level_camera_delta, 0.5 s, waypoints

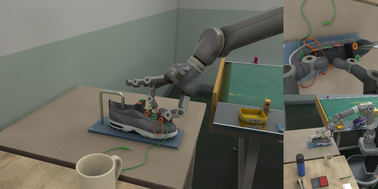R 52 360 758, -63 77 -12, -70 -50 51, 8, tips 0 -17 158, 30 123 158, 0 15 160, -30 123 158. Camera 452, 0 37 93, 100 -1 0

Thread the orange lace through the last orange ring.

R508489510488493500499t500499501i500501499m500500500r500502498
